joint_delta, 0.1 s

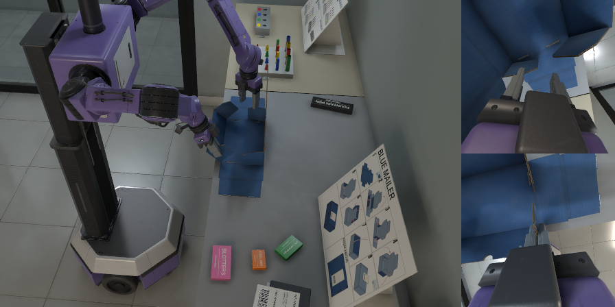R joints 114 27 42 126 -108 -65 130, 442 -111 53, 45 -2 -89, -2 -100 1, 7. L joints 120 18 33 92 -42 -54 -65, 540 153 77, 6 0 -100, -80 59 -5, 54. Torso joints 756. Base. Camera 552 -1223 1175, -4 70 -71, 100 7 2

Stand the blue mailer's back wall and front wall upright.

R464505554320882522123493 L491494501488504495499499 B500500500
